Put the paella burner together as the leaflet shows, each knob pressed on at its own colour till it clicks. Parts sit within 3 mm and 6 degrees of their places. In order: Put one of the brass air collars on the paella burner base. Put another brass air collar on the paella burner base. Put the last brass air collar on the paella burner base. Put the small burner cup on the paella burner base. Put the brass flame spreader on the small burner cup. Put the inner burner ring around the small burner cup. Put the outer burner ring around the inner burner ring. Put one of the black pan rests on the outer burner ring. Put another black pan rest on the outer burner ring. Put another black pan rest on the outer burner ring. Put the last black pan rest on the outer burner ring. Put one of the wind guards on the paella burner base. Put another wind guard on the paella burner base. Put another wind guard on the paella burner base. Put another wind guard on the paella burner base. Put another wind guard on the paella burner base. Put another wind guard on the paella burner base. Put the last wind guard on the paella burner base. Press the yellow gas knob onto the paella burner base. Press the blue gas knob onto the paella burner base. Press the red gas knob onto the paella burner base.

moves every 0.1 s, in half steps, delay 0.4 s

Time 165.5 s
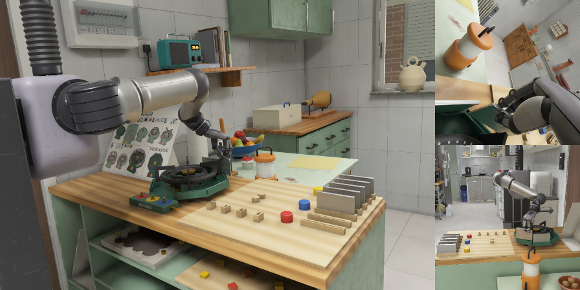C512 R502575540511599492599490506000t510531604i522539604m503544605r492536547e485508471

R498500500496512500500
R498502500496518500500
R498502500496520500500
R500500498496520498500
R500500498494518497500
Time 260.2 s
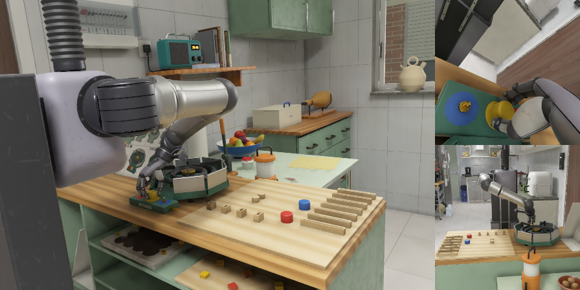C512 R444591498500600496406499465021t512522604i520555605m504557604r492536547e502516456

Rt504532486i498484494m500485494
hold
Rt502517495i499492498m500492498
Rt499500500i499500500m500499500
Rt500499500i500502500m500501500
Rt500498500i500503500m500503500
R498494500t500498500i500503500m500504500
R498492500t500492500i500508500m500508500r500499502
R498482500t500490500i500509500m501508500r500498505
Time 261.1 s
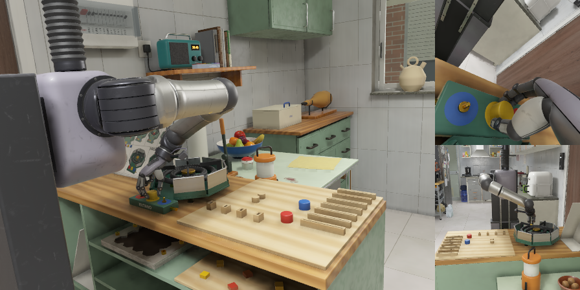C512 R444590498500600496406498465024t512521604i520556605m504558605r492536547e502515456

R500466498t501492500i500507500m501504500r500498506
R511440495500506498500t501497500i500503500m501501500r500499505
R529416491500514500500r500500504
R554408483500526500500t500501500
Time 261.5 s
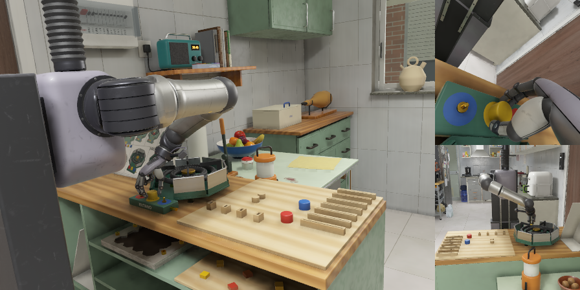C512 R443589498500600496406499465033t512517604i520561605m504563605r492536547e502515456

R585420474500540500500r500500502
R610446466502552500500e582456395
R630470462502560500500e584474377
R638488459502564500500
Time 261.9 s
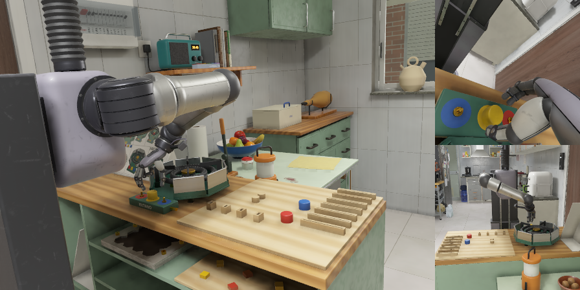C512 R445581498500600496405499468045t513510604i520567605m505567605r492534553e505509454

R643496457500566500500
R641498457500568500500
R642498459500568498500
R642498459500568498500
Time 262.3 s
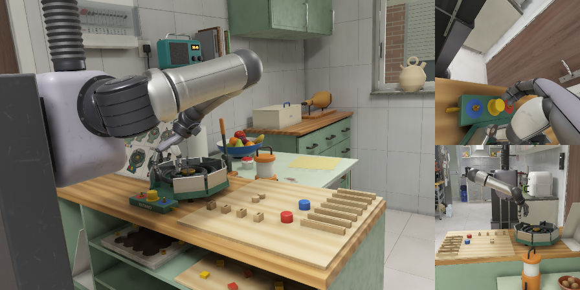C512 R462570493499600498400499495044t513510604i520567605m505567605r492534555e518500438

R642498459500568498500
R640500459500566498500
R640504459500566498500e503512404
R640508459500568498500
